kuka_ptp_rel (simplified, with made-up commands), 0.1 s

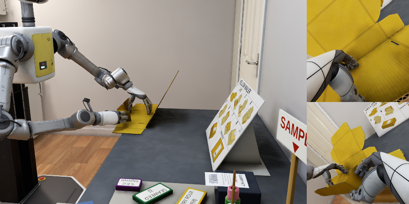R joints 9 46 -48 114 5 -6 112, 522 -82 814, 4 97 -26, 100 -4 0, 45, tips 14 20 134, 24 81 136, 6 82 135, -11 82 131. L joints 36 34 -57 114 14 -85 68, 603 102 777, 2 0 -100, -100 4 -2, 94, tips 10 4 134, 25 -106 136, 7 -106 135, -11 -107 131. Torso joints 672. Base. Camera 891 -1530 1275, -12 96 -26, 99 12 -1

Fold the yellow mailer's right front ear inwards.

R: PTP_REL {A1 0.35, A2 -1.30, A3 -0.27, A4 0.06, A5 -0.32, A6 -1.25, A7 -0.30}
R: GRIP(43.7)
R: SET_thumb({thumb_x -0.2, thumb_y 1.0, thumb_z 0.0})
R: SET_index({index_x 0.9, index_y -0.9, index_z -0.2})
R: SET_middle({middle_x 0.2, middle_y -1.4, middle_z 0.0})
R: SET_ring({ring_x 0.0, ring_y -1.6, ring_z 0.0})
L: GRIP(95.1)
